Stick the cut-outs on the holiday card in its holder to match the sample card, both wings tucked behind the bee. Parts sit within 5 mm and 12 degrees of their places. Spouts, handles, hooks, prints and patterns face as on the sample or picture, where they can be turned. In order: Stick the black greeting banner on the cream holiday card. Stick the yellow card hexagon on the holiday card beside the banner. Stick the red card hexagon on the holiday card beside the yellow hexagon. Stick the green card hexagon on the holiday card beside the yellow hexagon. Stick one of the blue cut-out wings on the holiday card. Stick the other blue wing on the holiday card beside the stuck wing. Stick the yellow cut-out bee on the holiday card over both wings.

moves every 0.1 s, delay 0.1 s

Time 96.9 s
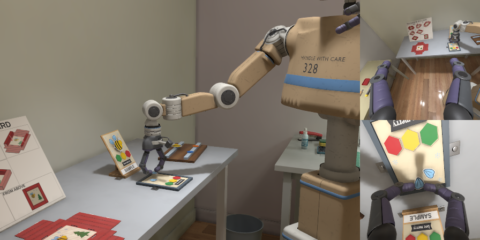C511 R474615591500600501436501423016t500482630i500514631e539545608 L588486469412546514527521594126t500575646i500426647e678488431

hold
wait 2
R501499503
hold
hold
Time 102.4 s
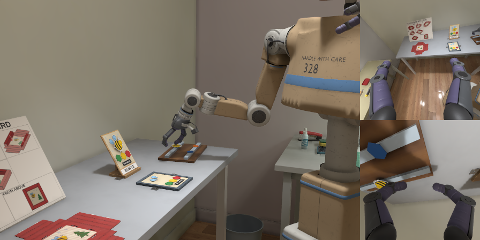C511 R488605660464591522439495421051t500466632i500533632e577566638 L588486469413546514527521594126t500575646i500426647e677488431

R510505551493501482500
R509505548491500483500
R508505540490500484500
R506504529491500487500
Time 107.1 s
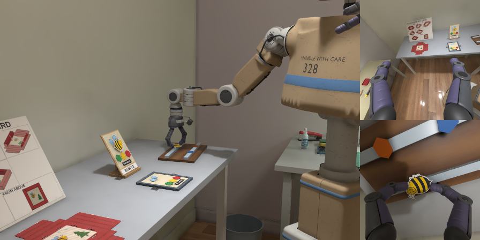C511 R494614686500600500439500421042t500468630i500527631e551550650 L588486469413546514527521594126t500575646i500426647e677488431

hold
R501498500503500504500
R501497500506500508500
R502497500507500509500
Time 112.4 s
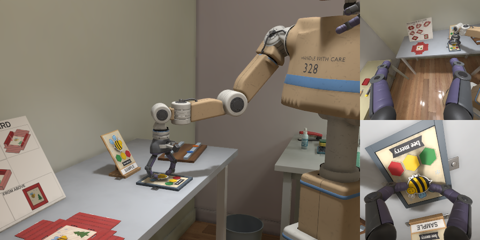C511 R481617586500600501428500430042t500468630i500526631e546552606 L588486469413546514527521594126t500575646i500426647e677488431

R501503501
R501502501i500499500
R501501501
Ri500500501
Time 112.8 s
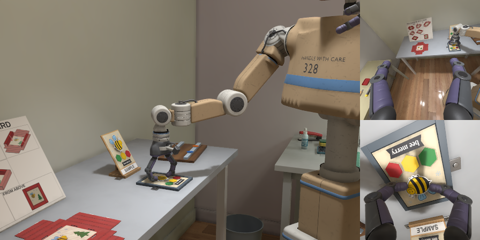C511 R481619586500600501428500430041t500468630i500525629e546551606 L588486469412546514527521594126t500575646i500426647e677488431

hold
hold
Rt500501500i500500501
Rt500499502i500501500
Rt500497505i500503500
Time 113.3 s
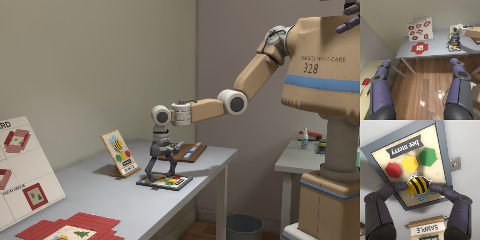C511 R481619586500600500428500430041t500468631i500525629e546551606 L588486469412546514527521594126t500575646i500426647e677488431

Rt500497504i500504500
hold
Rt500497503
Rt500496502
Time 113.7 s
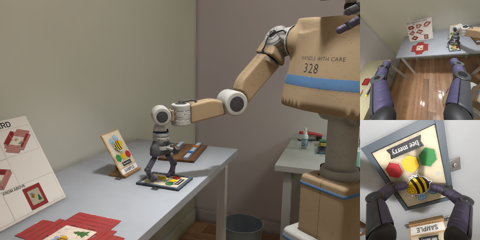C511 R481619586500600501428500430045t500467633i500528629e545551606 L588486469412546514527521594126t500575646i500426647e677488431

Rt500496502
Rt500495502
Rt500496501
Rt500497500
Rt500498499
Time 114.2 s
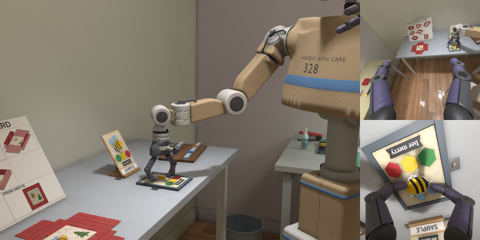C511 R481619586500600501428501430047t500465633i500529629e545551606 L588486469412546514527521594126t500575646i500426647e677488431

hold
Rt500499499
Rt500499499
Ri500500501
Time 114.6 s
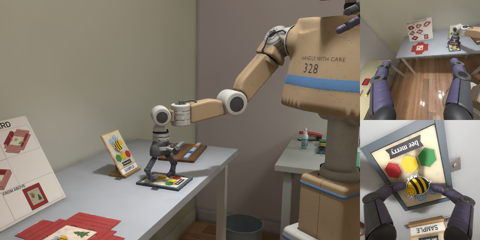C511 R481619586500600501428500430048t500464631i500529629e545551606 L588486469412546514527521594126t500575646i500426647e677488431

Rt500500502
Rt500501503
Rt500501503
Rt500501503i500500501
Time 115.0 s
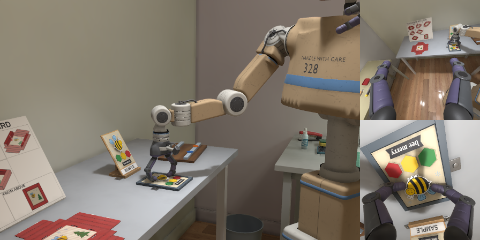C511 R481619586500600501428500430048t500464632i500529629e546551606 L588486469412546514527521594126t500575646i500426647e677488431

hold
hold
R501501502i500502500
R502499502t500499502
R502496503t500498502
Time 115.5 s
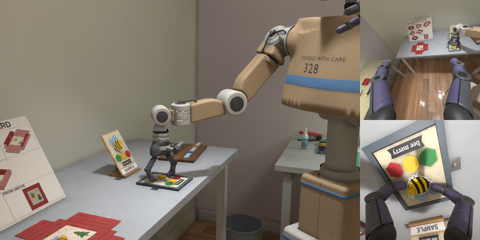C511 R481618586500600501428501430048t500466633i500530630e546551606 L588486469413546514527521594126t500575646i500426647e677488431

R502493503t500498501
R501490502t500498501i500503503
R501490501t500501498i500504504
R501493501t500501499i500503504
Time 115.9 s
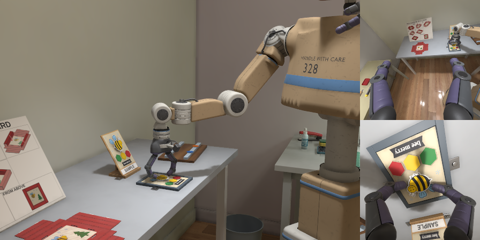C511 R481616587500600501428500430052t500464635i500532631e546552607 L588486469413546514527521594126t500575646i500426647e677488431

R501496501
Ri500501501
hold
hold
R503498504t500504497i500497498
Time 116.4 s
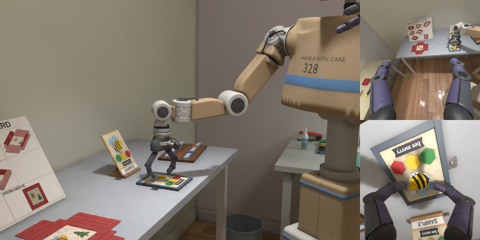C511 R481614587500600501428500430054t500465634i500535635e547552607 L588486469412546514527521594126t500575646i500426647e677488431

R506498507t500503499i500495499
R509499510t500502498i500496496
R510500511t500500501i500497499
R509501510t500504499i500493498
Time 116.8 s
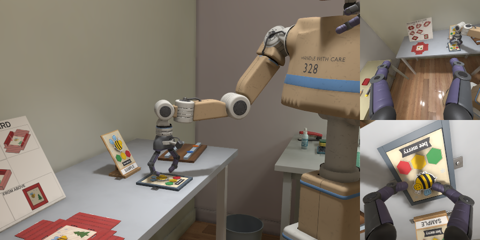C511 R484614590500600501428500430046t500468632i500531632e549555609 L588486469413546514527521594126t500575646i500426647e677488431

R508502508t500500499i500501500
R505504505t500500498i500501499
R502505503
R501505501
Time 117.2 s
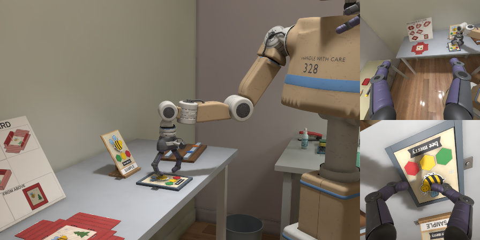C511 R487616592500600501428500430045t500469630i500530631e552557611 L588486469413546514527521594126t500575646i500426647e677488431

R501504501
R500503501
R501502501
hold
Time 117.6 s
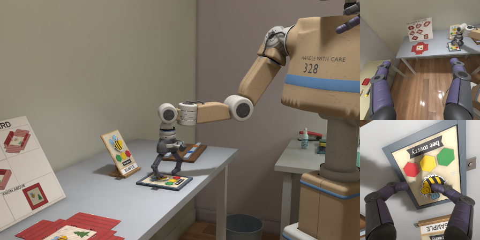C511 R486618592500600500428500430045t500469630i500530630e552557610 L588486469412546514527521594126t500575646i500426647e677488431

Ri500501501
hold
Ri500502501
hold
R501500502i500502502
R501498501
R501496501
R500493501
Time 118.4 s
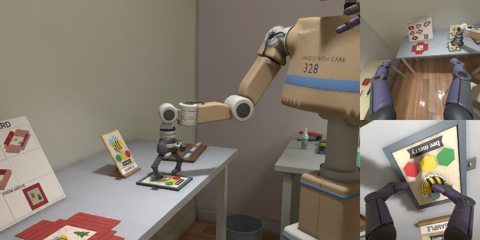C511 R487618592500600500428500430045t500469630i500531630e552557610 L588486469412546514527521594126t500575646i500426647e677488431

R500492502
R501491501500500501500i500499499
R502488501499500504500
R503483502499500507500
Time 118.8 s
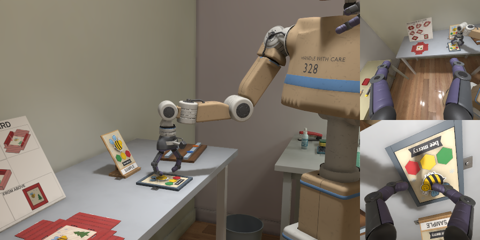C511 R487614592498600500428499430046t500469630i500531631e554558611 L588486469413546514527521594126t500575646i500426647e677488431

R505479504500500511500
R508478505500500514500
R510479505499500516500
R512482507499500516500
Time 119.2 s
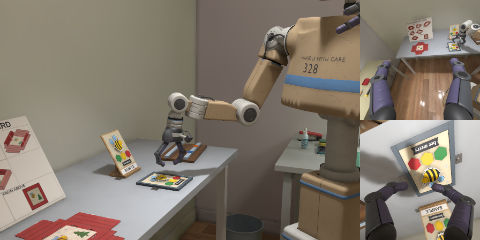C511 R489606593480598500430486430046t500469630i500531631e564564618 L588486469413546515527521594126t500575646i500426647e677488431

R514485508499500517500
R515488509499500519500
R515492509500500518500
R515495508500500515500
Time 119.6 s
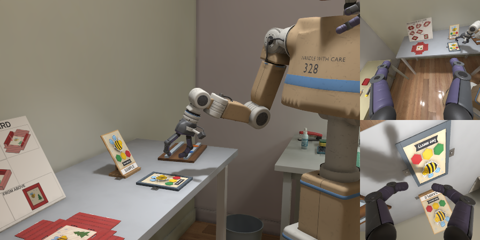C511 R493600596458591499435469431046t500469630i500531631e573567630 L588486469413546515527521594126t500575646i500426647e677488431

R511498505499500510500
R507499504499499506500
R503499502
hold
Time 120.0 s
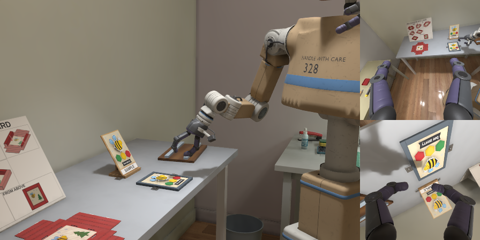C511 R497599598443582499441458430046t500469630i500531631e575563649 L588486469413546515527521594126t500575646i500426647e677488431

hold
hold
R501499501
hold
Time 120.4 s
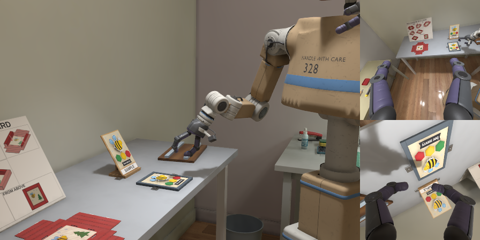C511 R498599598443582498442458430046t500469630i500531631e575563649 L588486469413546514527521594126t500575646i500426647e677488431

hold
hold
hold
hold
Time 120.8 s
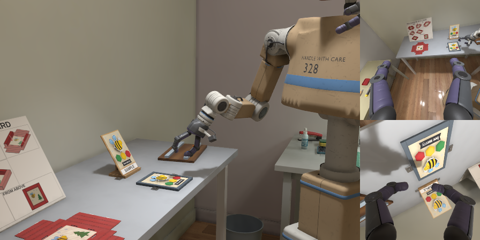C511 R498599598443582498442458430046t500469630i500531631e575563649 L588486469412546514527521594126t500575646i500426647e677488431

hold
hold
hold
hold
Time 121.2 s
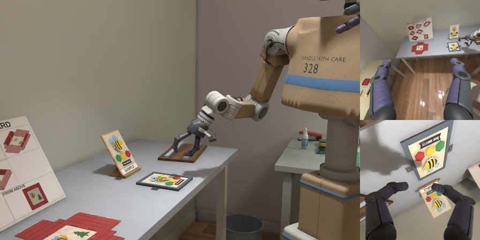C511 R498599598443582498442458430046t500469630i500531631e575563649 L588486469413546514527521594126t500575646i500426647e677488431

done
